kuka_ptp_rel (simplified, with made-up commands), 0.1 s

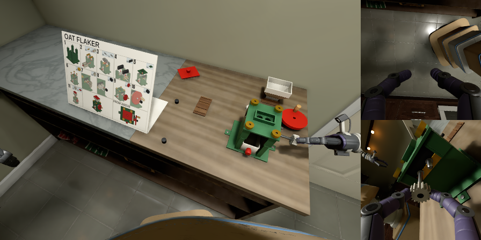R joints 44 69 -84 51 -57 91 145, 303 -417 105, 26 95 -16, 43 -26 -86, 26, tips 0 -22 145, 0 20 147. L joints 147 54 -125 136 -77 31 -128, 271 333 256, 0 0 -100, -41 -91 0, 30, tips 0 24 146, 0 -23 146. Torso joints 591. Base. Camera 89 -11 571, 59 -7 -80, -13 -99 0

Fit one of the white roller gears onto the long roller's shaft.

R: GRIP(11.0)
L: GRIP(29.7)
